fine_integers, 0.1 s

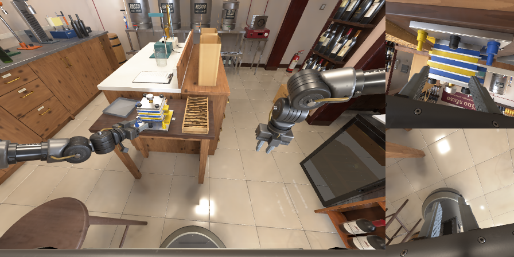R 451 -300 945, 0 0 -100, -26 -97 0, 30. L 628 285 925, 87 -34 -34, 36 93 -1, 70. Base. Head 0 46. Camera 131 0 1401, 70 0 -72, 0 -100 0
45101,-30017,94488,-31142,4130,41,2967,62841,28467,92519,3522,18961,-2540,6984,0,0,0,12,7999

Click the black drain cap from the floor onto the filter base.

45114,-30031,94477,-31140,4129,28,2968,62093,28801,93803,3540,18956,-2569,7055,-19,0,4,-3,7999
